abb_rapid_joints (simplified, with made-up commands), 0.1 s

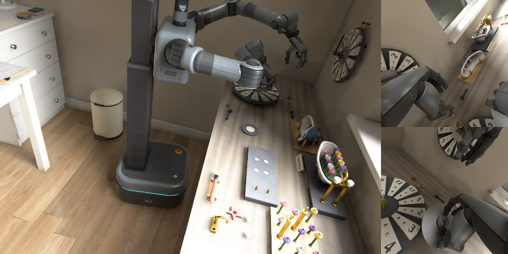R joints 84 45 -79 120 53 -91 102, 536 14 905, 0 0 -100, 99 -16 0, 15, tips 17 24 108, 26 67 109, 6 45 63, -14 43 57. L joints 100 59 -81 95 94 -56 25, 661 61 1032, 1 0 -100, -82 57 -1, 41, tips 17 -18 124, 26 -76 124, 6 -75 125, -13 -40 66. Torso joints 531. Base. Camera 118 -1282 1530, 5 80 -60, 99 5 15
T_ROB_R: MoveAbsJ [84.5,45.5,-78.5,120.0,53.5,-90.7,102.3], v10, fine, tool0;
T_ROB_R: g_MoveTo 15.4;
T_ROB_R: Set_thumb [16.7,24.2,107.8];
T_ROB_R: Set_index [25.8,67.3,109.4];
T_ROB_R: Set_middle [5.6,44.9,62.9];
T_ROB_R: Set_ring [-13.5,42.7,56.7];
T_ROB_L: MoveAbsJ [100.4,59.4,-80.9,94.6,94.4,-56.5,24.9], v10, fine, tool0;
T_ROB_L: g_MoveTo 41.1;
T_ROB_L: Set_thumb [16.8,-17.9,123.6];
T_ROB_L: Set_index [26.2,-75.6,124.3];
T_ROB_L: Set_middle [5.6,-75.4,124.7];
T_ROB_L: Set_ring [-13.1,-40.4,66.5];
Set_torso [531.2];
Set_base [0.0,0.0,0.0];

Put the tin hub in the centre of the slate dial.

T_ROB_R: MoveAbsJ [87.1,36.0,-80.1,111.6,53.4,-88.5,100.5], v400, fine, tool0;
T_ROB_R: g_MoveTo 0.4;
T_ROB_R: Set_thumb [17.8,28.4,105.9];
T_ROB_R: Set_index [25.8,62.0,107.7];
T_ROB_R: Set_middle [5.6,44.9,62.8];
T_ROB_R: Set_ring [-13.5,42.8,56.7];
T_ROB_L: MoveAbsJ [100.6,59.4,-80.8,94.5,94.6,-56.7,24.8], v20, fine, tool0;
T_ROB_L: g_MoveTo 41.0;
T_ROB_L: Set_thumb [17.1,-17.3,123.5];
T_ROB_L: Set_index [25.7,-74.9,124.3];
T_ROB_L: Set_ring [-13.3,-39.9,66.1];
Set_torso [528.7];
